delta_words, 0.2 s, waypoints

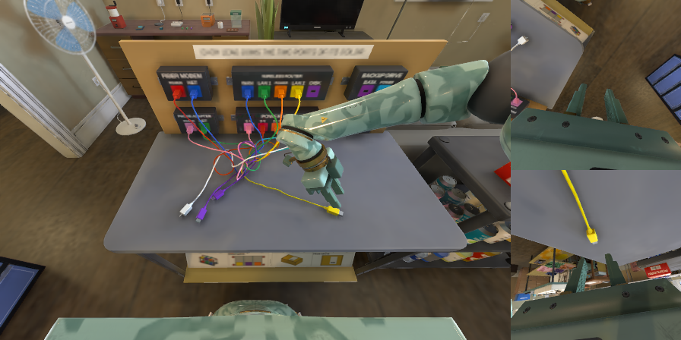R 211 402 233, 59 75 -31, 46 1 89, 34. L -451 244 114, -7 98 20, -94 0 -35, 34. Base. Head 0 51. Camera 477, 0 78 63, 100 0 0

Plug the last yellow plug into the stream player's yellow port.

R right 3 down 17 near 4 cw 1 tipright 1 L right 0 B500500500 E500500
